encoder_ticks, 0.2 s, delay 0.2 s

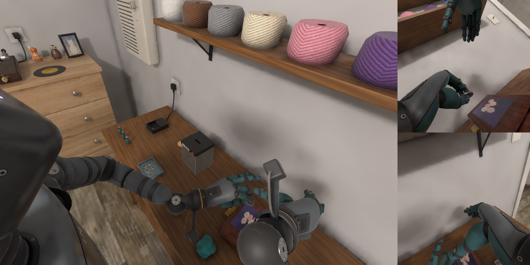R joints 44 32 -34 133 18 -99 110, 491 -92 295, 53 58 -63, 73 -68 -1, 96, tips 15 -12 123, 21 106 124, 4 106 125, -13 107 122, -28 104 102. L joints 32 36 -71 103 120 36 -76, 507 -2 127, 72 -37 -59, -52 27 -81, 2, tips 16 -42 125, 22 -59 127, 4 -58 126, -15 -128 112, -33 -115 94. Torso joints 706. Camera 175 -159 687, 49 59 -64, 78 -62 2
2545,2412,1660,3567,2249,924,3298,96,15,-12,123,21,106,124,4,106,125,-13,107,122,-28,104,102,2412,2457,1244,3225,3408,2458,1184,2,16,-42,125,22,-59,127,4,-58,126,-15,-128,112,-33,-115,94,706

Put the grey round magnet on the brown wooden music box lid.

2545,2412,1660,3567,2249,924,3298,96,15,-12,123,21,106,124,4,106,125,-13,107,122,-28,104,102,2397,2441,1250,3179,3348,2442,1237,0,16,-52,121,21,-50,124,5,-52,123,-15,-128,112,-33,-116,93,706
